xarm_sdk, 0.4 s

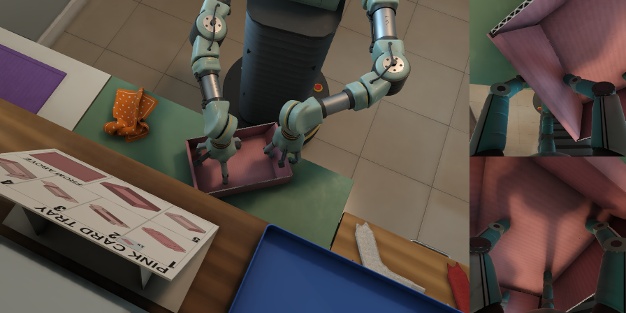R 660 -89 16, 0 0 -100, -88 -47 0, 130, tips 0 -73 147, 63 37 146, -63 36 147. L 583 95 31, 0 -1 -100, 48 -88 1, 47, tips 0 37 147, 25 -14 147, -25 -15 146. Base. Camera 1122 56 1191, -38 -8 -92, -28 96 3
right.set_servo_cartesian([659.6, -89.3, 16.0, 179.8, 0.2, -62.1])
right.set_gripper_position(777)
right.move_thumb(0.0, -73.1, 146.5)
right.move_index(63.1, 36.5, 146.3)
right.move_middle(-63.2, 36.3, 146.8)
left.set_servo_cartesian([583.0, 95.3, 31.0, 179.4, 0.0, 28.9])
left.set_gripper_position(283)
left.move_thumb(0.0, 37.1, 146.7)
left.move_index(24.9, -14.5, 146.5)
left.move_middle(-25.1, -14.6, 146.3)
base.move(0.0, 0.0, 0.0)

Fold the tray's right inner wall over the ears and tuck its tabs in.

right.set_servo_cartesian([658.7, -89.6, 0.7, 179.8, -0.1, -61.9])
right.set_gripper_position(685)
right.move_thumb(0.0, -71.8, 146.9)
right.move_index(57.1, 31.7, 148.1)
right.move_middle(-63.2, 38.3, 146.8)
left.set_servo_cartesian([583.2, 96.8, 26.8, 180.4, 0.2, 28.9])
left.set_gripper_position(231)
left.move_thumb(0.0, 36.2, 146.9)
left.move_index(18.8, -10.8, 146.5)
left.move_middle(-19.3, -11.7, 146.3)
base.move(-0.1, 0.0, 0.0)
